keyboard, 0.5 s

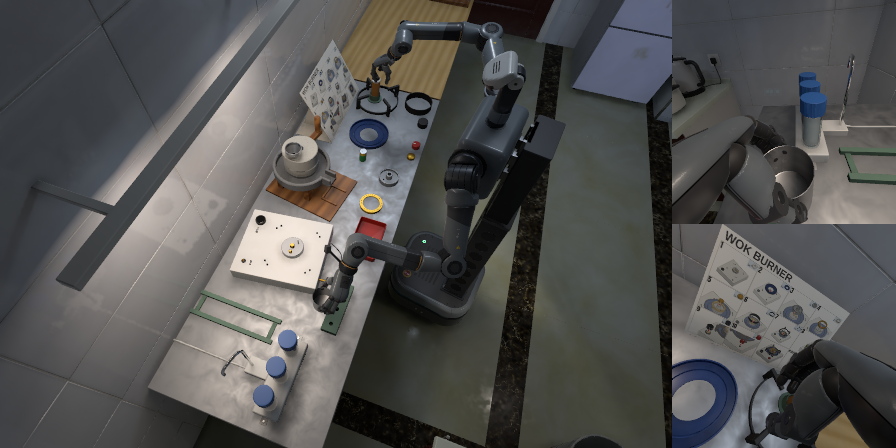R 210 1220 1547, 13 99 -9, -80 16 58, 35, tips 17 21 123, 26 73 125, 6 73 125, -13 40 67. L -44 1312 521, -52 85 -2, -3 1 100, 63, tips 16 -7 124, 27 -86 125, 6 -87 125, -14 -42 56. Base. Camera 2293, 0 85 53, 100 0 0

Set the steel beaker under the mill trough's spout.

L> d7 r16 w140 e11 x15
